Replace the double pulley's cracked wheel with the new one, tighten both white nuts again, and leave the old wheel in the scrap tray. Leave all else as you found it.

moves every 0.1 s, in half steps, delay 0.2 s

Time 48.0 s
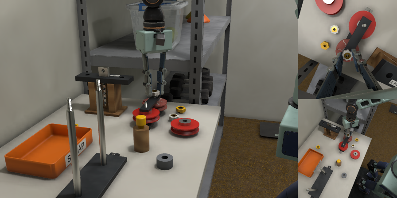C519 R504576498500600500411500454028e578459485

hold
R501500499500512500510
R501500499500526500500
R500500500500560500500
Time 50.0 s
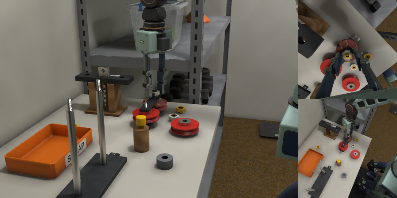C519 R505576498500600500582500557038e567454466

R500500500499612499500
R500500500499610499500e491502487
R500500500500608500500
R500500500501604499500
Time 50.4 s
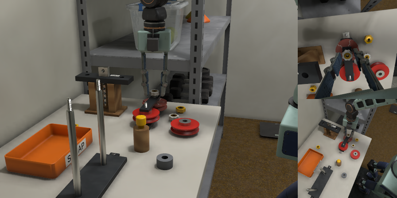C519 R505576499500600499597500478038e564454461

R500498500500594500500
R500500500500566500500
R501500501500540500482
R500500500500520500500
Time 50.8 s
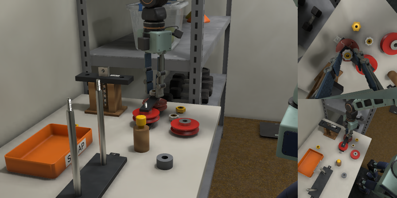C519 R505576499500600500558500418038e562454458

hold
R500500500500486500500
R500500500500466500500
R500500500500434500500
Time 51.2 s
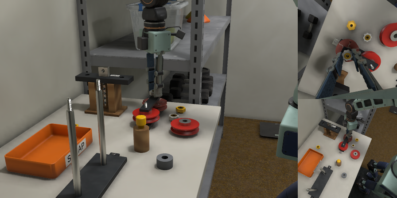C519 R505576498500600500547500412028e562454456

R500500500500408500500
R500500500500394500500
R500500500500394500500
R500500500500392500500
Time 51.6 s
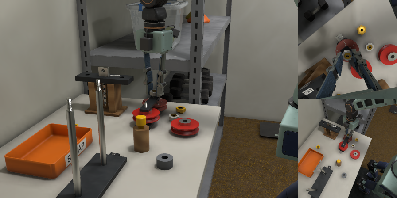C519 R505576498500600500586500449028e563454459

R500500500500394500500
R500500500500396500500
R501500499500394500500
R501500499500394500500
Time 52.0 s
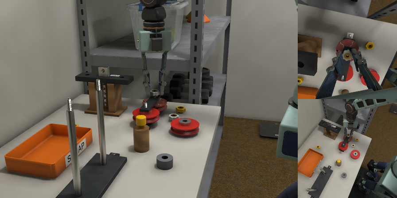C519 R505576499500600500596500526028e565454463

R501500499500394500500
R501500499500392500500e515502527
R503500500500394500500
R503500500500396500500
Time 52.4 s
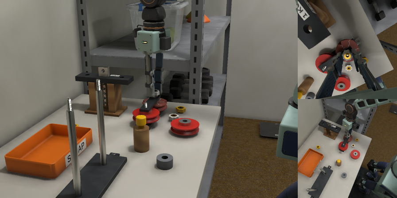C519 R504576498500600500557500582028e568454467

R503500500500392500500
R503500500500394500500
R501500501500394500500
R501500501500394500500
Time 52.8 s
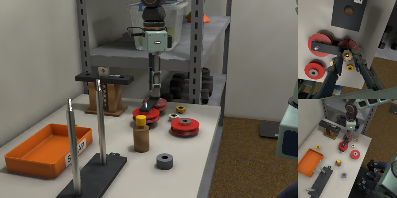C519 R504576498500600500471500596028e571455472

R501498501500396500500
R501498501500396500500
R501498501500394500500
R501496501500394500500
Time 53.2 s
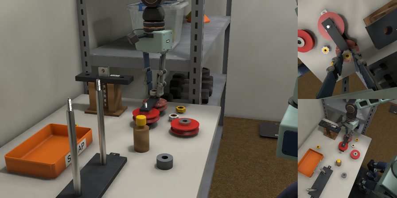C519 R504575498500600500411500547028e573456477

R501496501500396500500
R501496501501396501500
R500496500499406501500e520514530
R500498500499442501500
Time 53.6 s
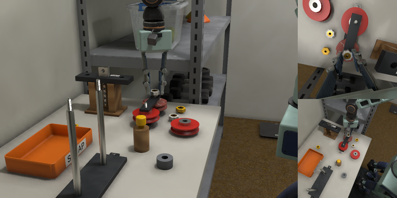C519 R504575498501600500405501470028e576458483

R500500500500478500500
hold
hold
R500496500
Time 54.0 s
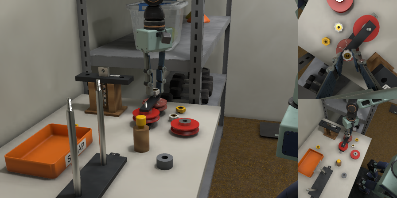C519 R505575498500600500422500438028e579460487

R500492500
R500486500
R500480497
R501476480500506500500
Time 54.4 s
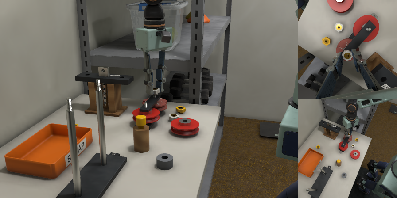C519 R505574498500600500421500438028e579459486

R502476460500512500500
R504482431500518500500
R505490408499524499500
R506502394499526499500
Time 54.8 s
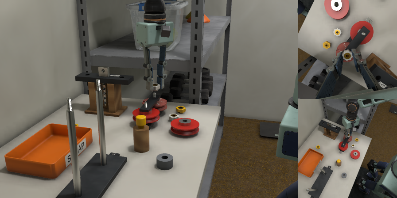C519 R505569493500600501418500443028e580457482

R504514393499526499500
R505528397500526500500
R505542405500524500500
R503558424497524500500
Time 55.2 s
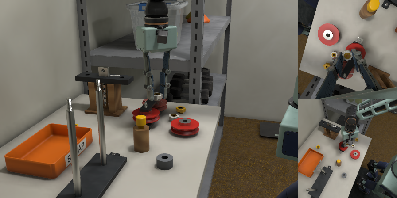C519 R506570470500600501408501460028e579452472

R502568443497524500500
R503562468499520501500
R502550485501512501500
R502534496500506500500
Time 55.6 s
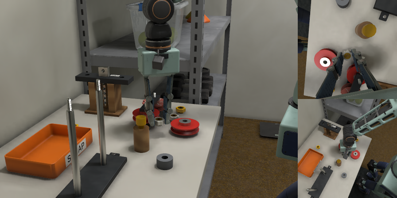C519 R507582456501600500403501475028e570453468

R500522500
R499512501
R500508500
R500504500
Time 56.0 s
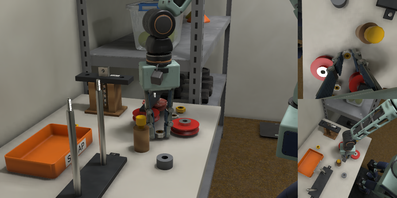C519 R507590454501600500402501481028e565456469

hold
hold
R500500500
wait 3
R500500500500500500516
hold
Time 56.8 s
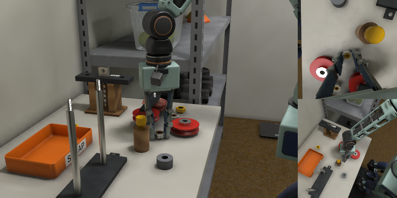C519 R507591454500600500402500481028e564457469

hold
hold
R500496500500502500500
R500484500500508500500
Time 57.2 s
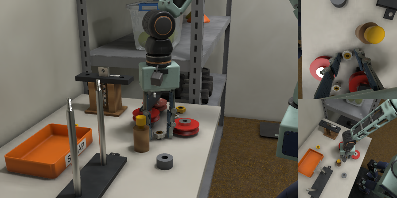C519 R507591454500600500402500481044e564457469

R498464507500514500500
R496436520500520500500
R494422538500524500497
R489424562500526500500
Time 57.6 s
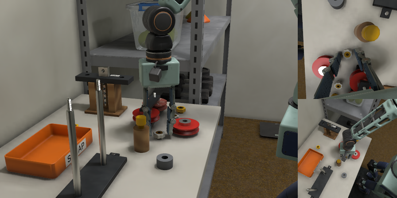C519 R507587454500600500401500487044e567455468

R487444580500524500500
R485466598500526500500
R483488600500526500500
R485510590499526499500
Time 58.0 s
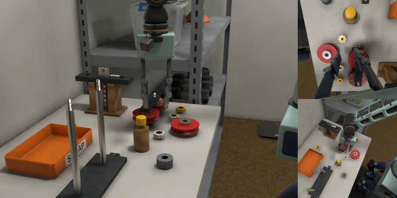C519 R505572467500600500400500505041e576450466

R489520568501522499500
R494522538503516500500
R497516517501510501500
R500510506
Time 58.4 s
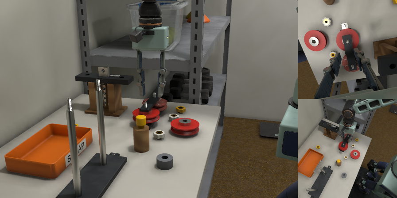C519 R502572485501600499403501524041e574454473

hold
hold
hold
R500508500
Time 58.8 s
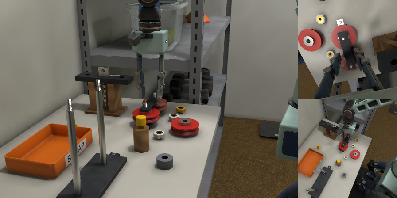C519 R501574488500600500404500528041e573455475

R500516500
R500518500
R499516499
R499512499
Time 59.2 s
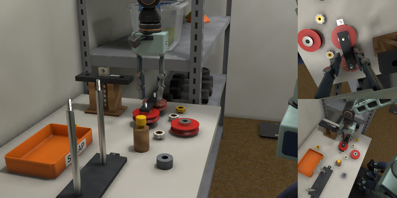C519 R501576488500600500404500528041e572456475

R500508500
hold
hold
R500500500500500500476
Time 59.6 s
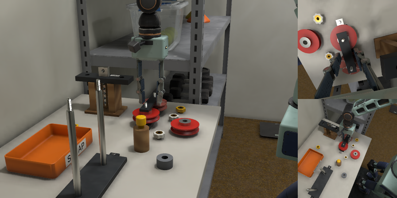C519 R501579487500600500404500528041e571457476

hold
hold
hold
hold
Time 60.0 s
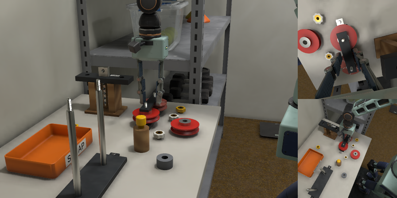C519 R501579487500600500404500528031e571457476

hold
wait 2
R500496500
R500490500
R500484500
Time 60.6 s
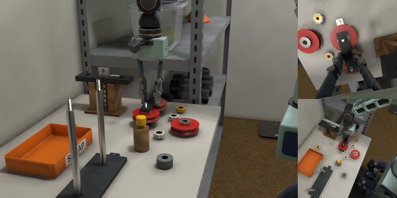C519 R501579487500600500404500528027e571457476

R500478500
R500472500
R497470497
R484470485
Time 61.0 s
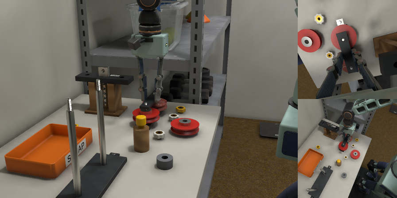C519 R501576487500600500404500528027e572456475

R466474469
R444486448
R429502435
R425522431
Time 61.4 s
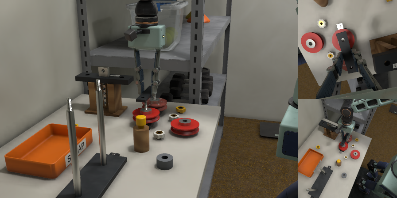C519 R498570484500600500404500528027e572455473

R429540435500500500500
R443558447
R459568462
R477562478
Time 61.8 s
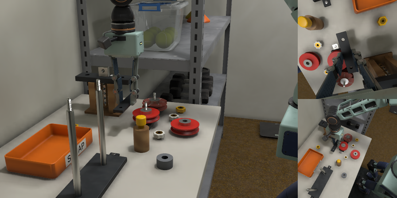C519 R482574470501600500404501528027e558462471

R490550490
R497534500
R500522500
R500512500
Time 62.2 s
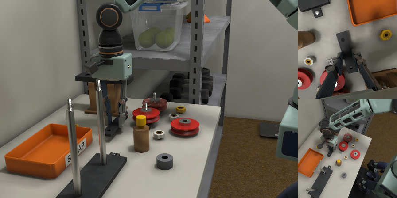C519 R476587464501600500404501528027e548469471

R503506500
R501502501
hold
hold
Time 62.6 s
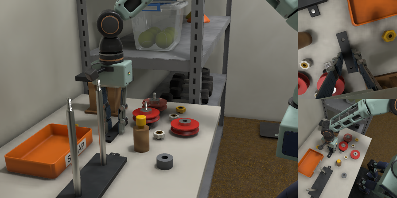C519 R476591464500600500404500528027e547470472

R500502500500500500514
hold
hold
hold
hold
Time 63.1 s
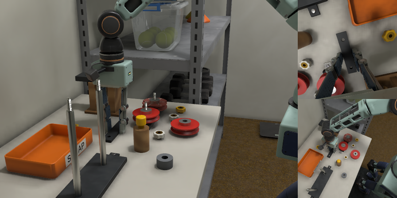C519 R476591464500600500404500528031e547470472

hold
R501492501
R503480503
R510458510500500500507
R520434522
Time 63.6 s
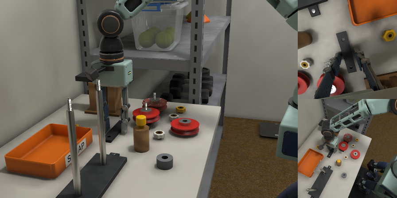C519 R476590465500600500404500528041e547470472

R532424538
R546430556
R555444569
R562456576
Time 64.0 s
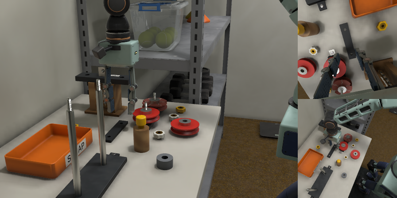C519 R481576471500600500404500528048e555463472

R566474580
R568490582e553484519
R559510573
R549530559
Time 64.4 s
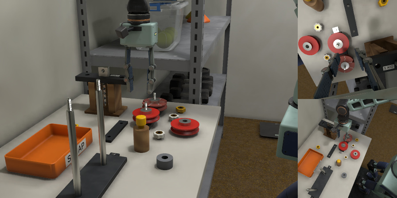C519 R495568487500600500404500528048e569456474

R531538537
R516534518
R504520507
R500510500
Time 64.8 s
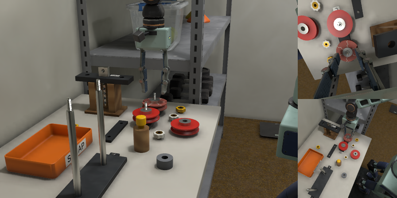C519 R504574498500600500404500528048e575456478

hold
hold
hold
R500508500
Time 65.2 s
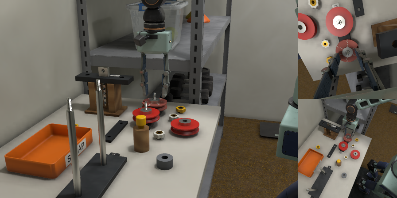C519 R505576498500600500404500528048e574457479

R500516500
R500520500
R500518500
R500512500
R500506500
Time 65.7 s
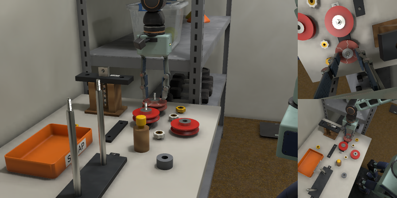C519 R505579498500600500404500528048e573458480

R500502500
hold
R500500500500500500473
hold
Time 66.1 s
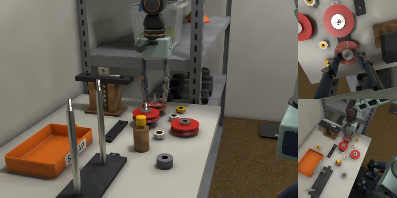C519 R505581498500600500404500528048e572459481

hold
hold
hold
hold
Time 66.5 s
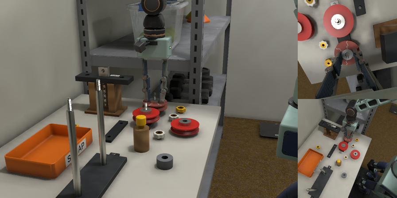C519 R505581498500600500404500528033e572459481

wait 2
R500496500
R500490500
R500482500
R500476500
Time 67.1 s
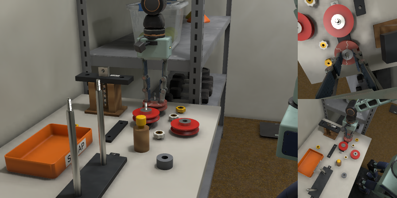C519 R505581498500600500404500528033e573458481

R500472500
R500468500
R500466500
R500464500
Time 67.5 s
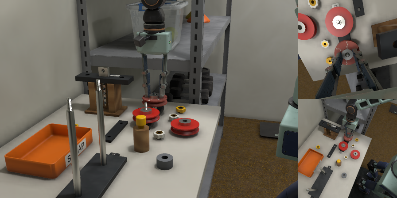C519 R505576498500600500404500528033e574457479

R500462500
R499464496
R488470478
R478476455
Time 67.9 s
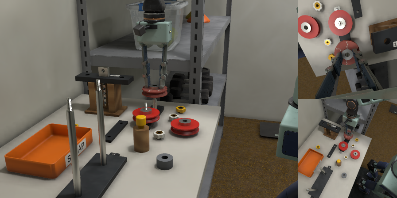C519 R505568498500600500404500528033e577454476

R460486431
R450494413
R443500411
R440504414
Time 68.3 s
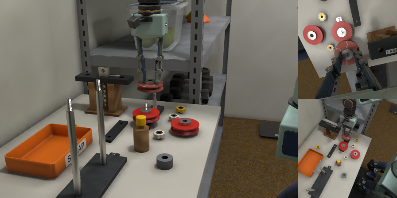C519 R500563490500600500404500528033e575453472

R435506415
R430508418
R427510424
R425512428
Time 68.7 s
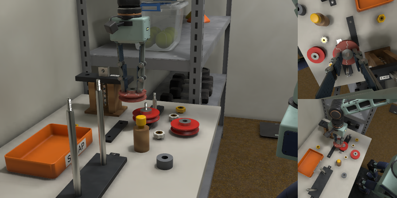C519 R487564471501600500404501528033e565456469

R422512430
R418512435
R413514439
R413516444
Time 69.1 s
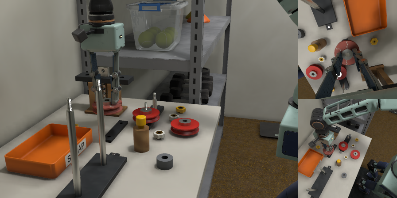C519 R470566455501600500404501528033e550464466

R421518453
R435516465
R457514477
R475510488
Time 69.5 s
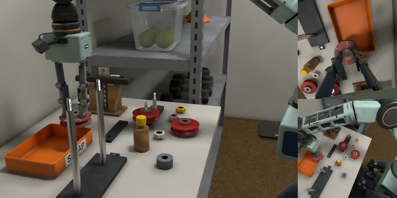C519 R452569443501600500404501528033e534478459

R489506497
hold
hold
R500498500
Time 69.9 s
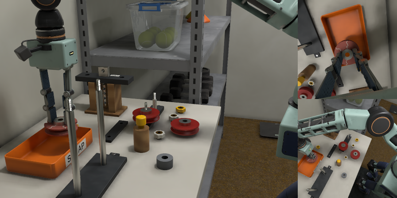C519 R445572439500600500404500528033e529484455

hold
hold
R500512500
R500526500
R500540500
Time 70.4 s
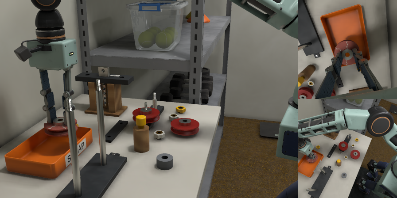C519 R445572439500600500404500528033e529484455

R500542500
R500536500e491516508
R500526500
R500514500
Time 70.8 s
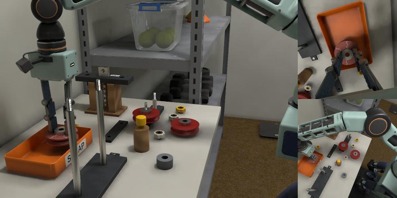C519 R445579439500600500404500528033e528486456

R500508500
hold
hold
R501504501500500500515
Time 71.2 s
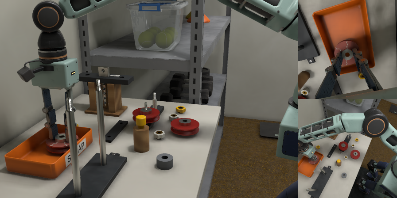C519 R445583439500600500404500528033e527488457

hold
hold
hold
hold
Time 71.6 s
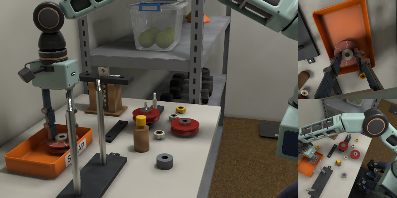C519 R445584439500600500404500528041e527488457

hold
R503492500
R507478502
R529466508
R560460518
